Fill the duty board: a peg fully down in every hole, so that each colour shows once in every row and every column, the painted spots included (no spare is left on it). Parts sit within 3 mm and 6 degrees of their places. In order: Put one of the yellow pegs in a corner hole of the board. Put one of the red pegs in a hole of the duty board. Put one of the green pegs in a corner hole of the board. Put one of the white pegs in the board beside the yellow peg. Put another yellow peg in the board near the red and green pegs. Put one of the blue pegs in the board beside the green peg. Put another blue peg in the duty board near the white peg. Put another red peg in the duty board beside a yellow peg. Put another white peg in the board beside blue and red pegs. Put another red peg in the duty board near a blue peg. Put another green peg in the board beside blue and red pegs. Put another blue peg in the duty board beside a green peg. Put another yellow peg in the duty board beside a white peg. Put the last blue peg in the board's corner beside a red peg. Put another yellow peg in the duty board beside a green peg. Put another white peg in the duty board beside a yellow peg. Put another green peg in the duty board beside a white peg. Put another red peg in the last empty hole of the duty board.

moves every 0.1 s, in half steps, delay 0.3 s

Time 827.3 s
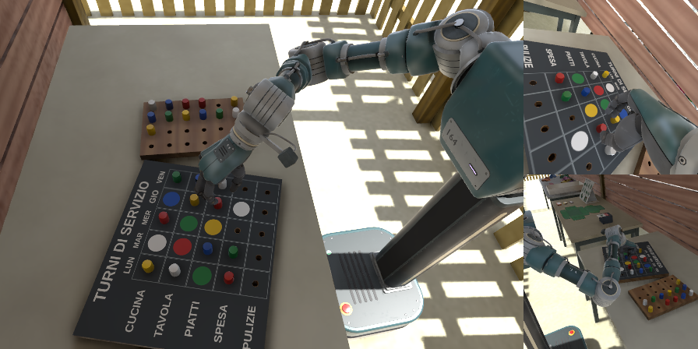C556 R487654347500600500413500451033t515523624i524571625m506571625r490540565l478539559e540633431

R472500603500514500500
R474500603500514500500
R471498604500514500500
R474500603502514501500
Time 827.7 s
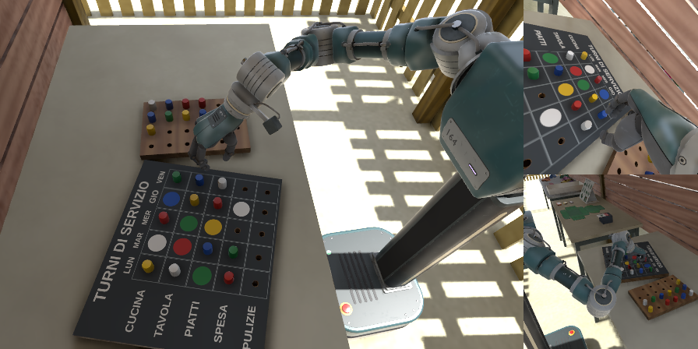C556 R481654368500600500408500460034t515523624i524572625m506571625r490540566l478539559e548629445

R472504603502516501500
R474508603500516500500
R473512605500516500500
R474516603500514500500
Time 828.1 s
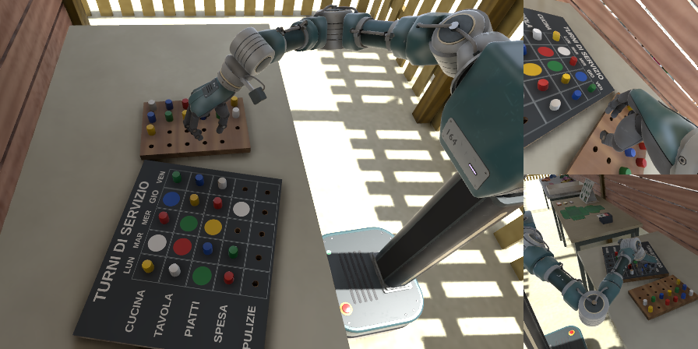C556 R475655393500600500404500471034t515523624i524572625m506571625r490540566l478539559e556623455

R478520586502512501500
R484524564502510501500
R491524537e510492508
R495518520
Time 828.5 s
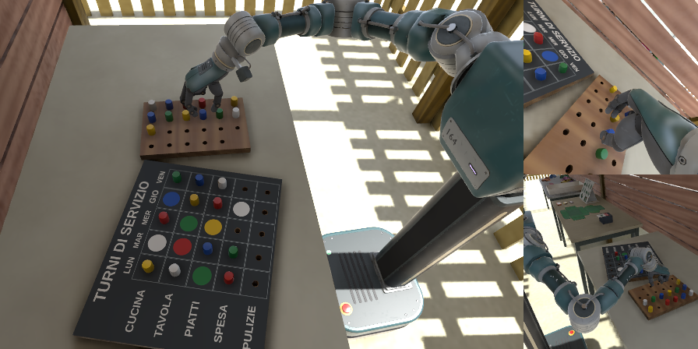C556 R470658412500600500402500480034t515523624i524572625m506571625r490540566l478539559e563619461

hold
hold
hold
R503514499t500502500i500497500m500497500
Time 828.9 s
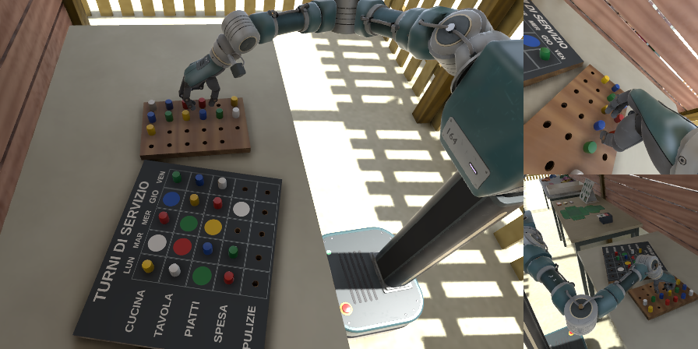C556 R468662416500600500402500482034t515523624i524572625m506571625r490540566l478539559e564618462

R503528499t500507500i500491500m500492500
R503536499t500511500i500488500m500489500
R503528499t500502500i499498500m500499500
R503518499t501507499i499497499m500497499r500500498l501500499
R503510499t500499500m500499500r500500501l501500500
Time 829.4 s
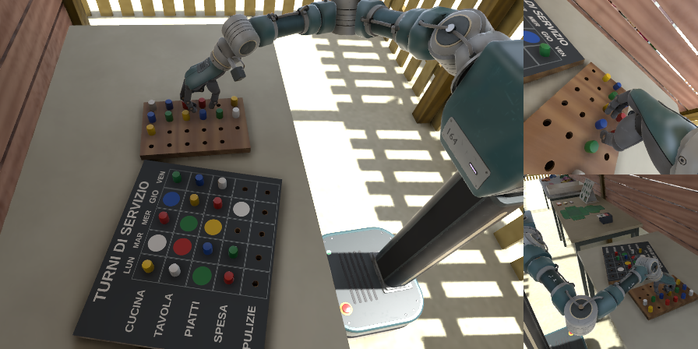C556 R468666416500600500402500482020t515529624i524564626m506564625r490540566l478539559e565619462

Rt500505499i500494499m500495499r500500499
Rt501508498i499493499m500495499r500500497l500500498
Rt501505499i500497500m500498499r500500497l501500497
Rt501506498i499497499m500498499r500500497
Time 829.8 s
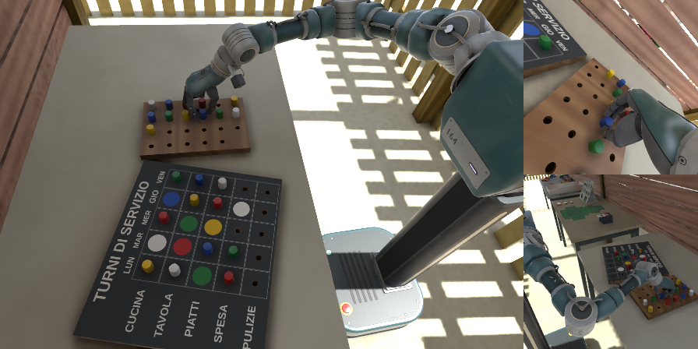C556 R468669416500600500402500482015t515531624i524562625m506561625r490540566l479539559e565620462

Rt501508498i499496499m499497499r500500497l501501498
Ri499495499l500500498
Rt501509498i499494499m500496499r500500497l500500498
Ri499493498l500500498
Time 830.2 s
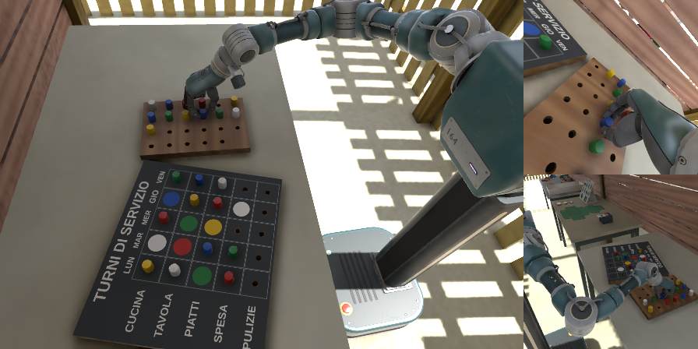C556 R468669416500600500402500482014t515532624i524561625m507560625r490540562l479539556e565620462

R503500499m500495499r500501497l500501498
R503496499
R503490499
R503478499t501510497m500496498r500501499l500501499
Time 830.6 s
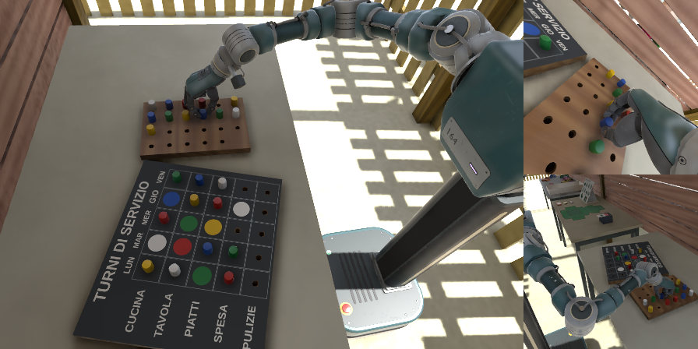C556 R468669416500600500402500482013t515532624i523561626m506560625r490540559l479540553e565620462

R503466499
R503450497r500501499l500501499
R503436492r499501499l500501499
R509430474500498500500
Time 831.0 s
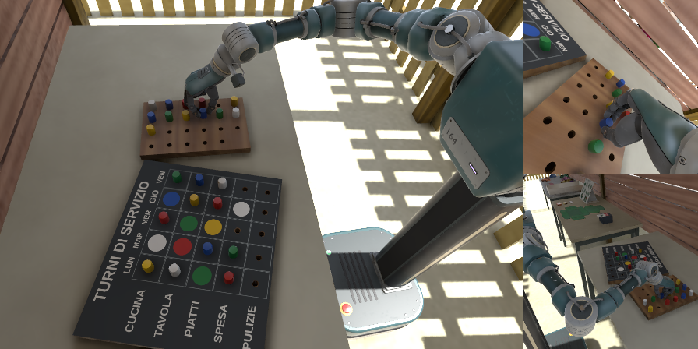C556 R469667416500600500402500482013t515532624i523560626m506559625r490541557l478541552e565619462

R520436443500492500500
R530450415500488500500
R534466398500486500500
R538480393500486500500
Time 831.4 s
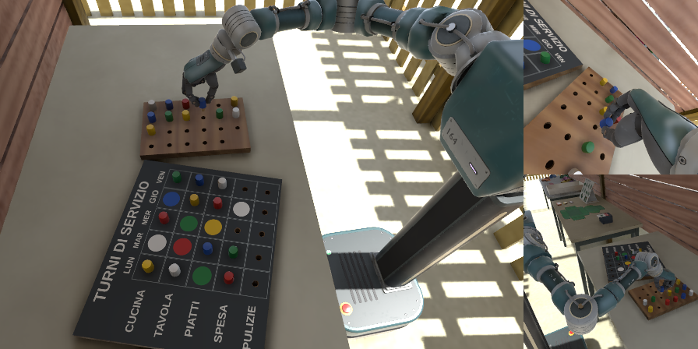C556 R470654413500600500402500481013t515532624i523560626m506559625r490542556l478542551e563617462

R540492389500484500500r500501500
R540496389500484500500t501511497i499493498
R540498389498484499500t501510497i499494498e460524456
R540498389498484499500e460522452
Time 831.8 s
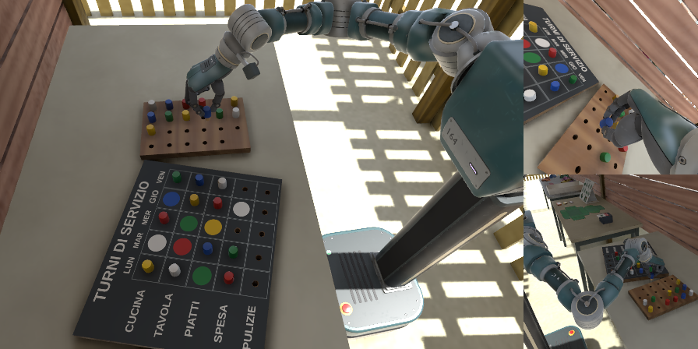C556 R477648390499600501405500470013t515532624i523560626m506559625r490542556l478542551e556621456

R539500391500484500500
R540500389500484500500
R540504389500484500500
R539508391500484500500
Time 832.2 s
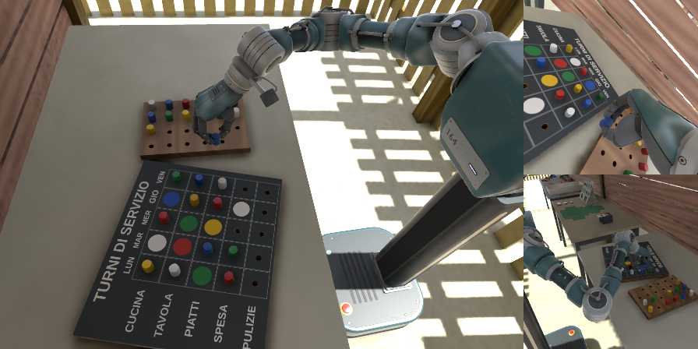C556 R484648371500600500408500461013t515532624i524560626m506559625r490543556l478542551e548626445

R539512391500484500500
R537518396500486500500
R532530410498488499500
R527542431498490499500
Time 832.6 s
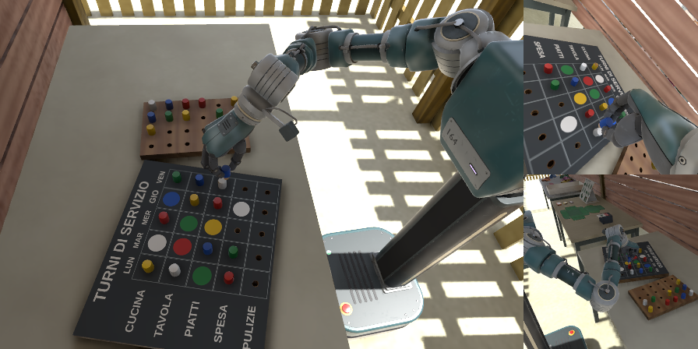C556 R492650346500600500414500450013t515532624i524560626m506559625r490543556l478542551e540632431

R519550454
R511548474499496502500e507516492
R506534489e506508502
R503518499e505504504
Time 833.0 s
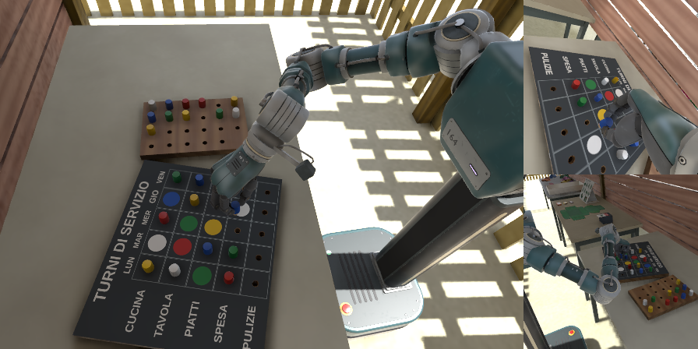C556 R496656332500600500417500444013t515532624i524560626m506559625r490543556l478542551e538638420

R503508499500500500500
hold
R503498499
hold
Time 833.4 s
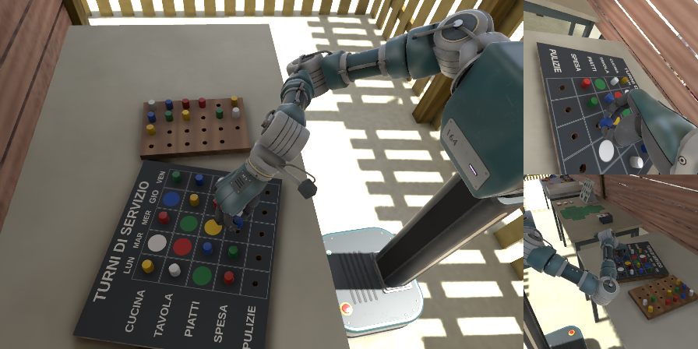C556 R497663330500600500418500443013t515532624i524560626m506559625r490543556l478542551e539639420

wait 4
R501500498
R501504496
R501506496
R501510496
R501510498
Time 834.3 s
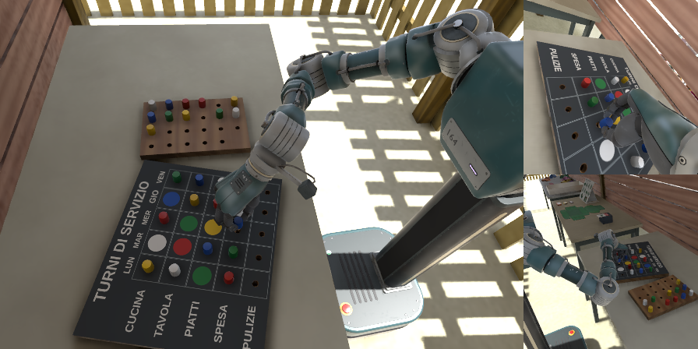C556 R497663330500600500418500443013t515532624i524560626m506559625r490543556l478542551e539639420

R503512499
R503512499
R503512499
R503512499
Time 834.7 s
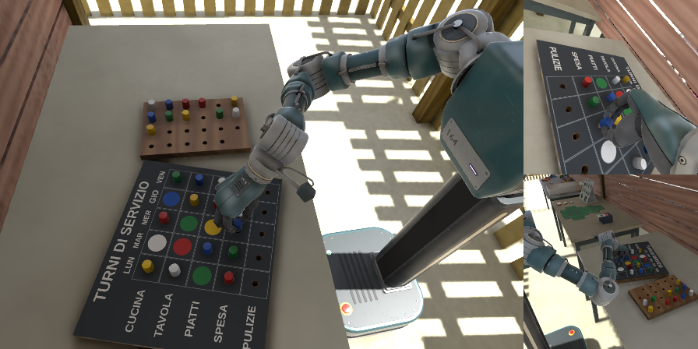C556 R497665329500600500418500443013t515532624i524560626m506559625r490543556l478542551e540640420

R503512499
R502508501
hold
hold
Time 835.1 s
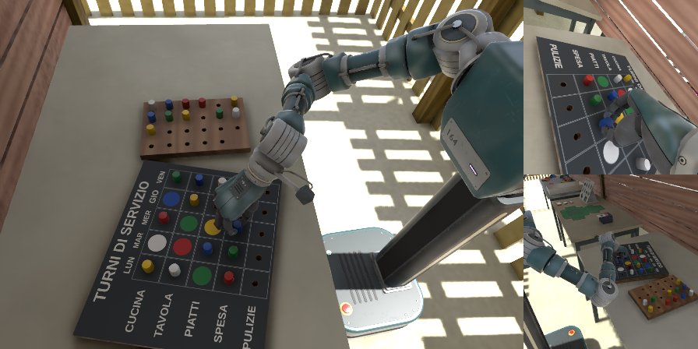C556 R497668329500600500418500443013t515532624i524560626m506559625r490543556l478542551e541641420

hold
R503500499t501506499i499496499m500498499
R503502499t500501500i500499500m500499500
Rt500499500i500501500m500501500
Rt500499500i500502500m500502500
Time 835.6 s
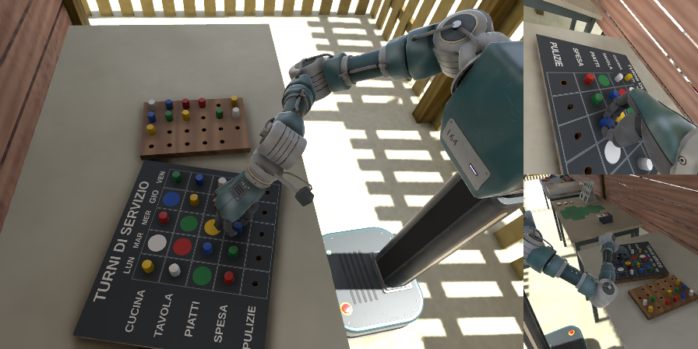C556 R497668330500600500418500443013t515532624i523560626m506559625r490543556l478542551e541641421

R503494499t500498500i500502500m500502500
R503486499t500497500i500502500m500503500
R500466500t500493500i500508500m500509500r500499502l500499502
R498448506t500493500i500508500m500509500r500497504l500499503
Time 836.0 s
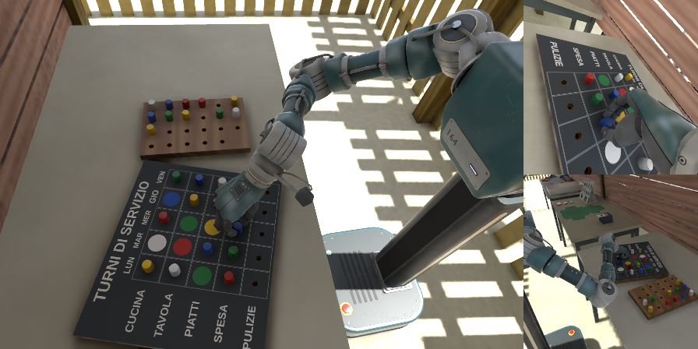C556 R497668330500600500418500443017t515530624i524563626m507561625r490543556l478542551e541641421

R489440526500504500500r500498506l501498505
R478444550500508500500r500499504l501499503
R465460575500512500500l501498503
R458478589500514500500r500500502l501499503
